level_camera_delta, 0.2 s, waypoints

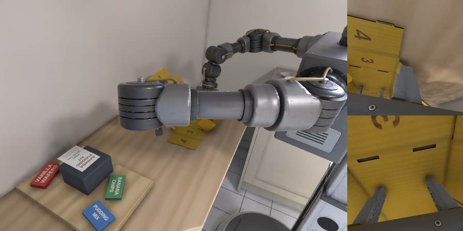R 172 594 957, -13 94 -32, 92 0 -39, 70. L -5 559 768, 18 84 50, -92 -4 40, 0. Base. Camera 1517, 1 55 83, 100 -3 0

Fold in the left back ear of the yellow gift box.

R500505500500500500499 L482525519500500500501 B500500500
